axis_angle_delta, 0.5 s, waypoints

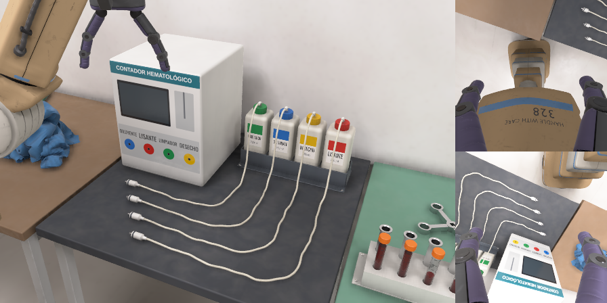R 283 -376 434, 0 0 -100, 0 100 0, 126, tips 0 -74 146, 0 74 147. L 281 -30 493, 0 0 -100, 0 -100 0, 126, tips 0 75 146, 0 -74 147. Camera -460 -605 695, 86 4 -51, 6 -100 2

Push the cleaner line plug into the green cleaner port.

right position: 0.4 -0.6 0.1; rotation: -0.02 -0.08 -1.00 0.3
left position: 0.6 -0.6 0.1; rotation: 0.15 -0.10 -0.98 0.3
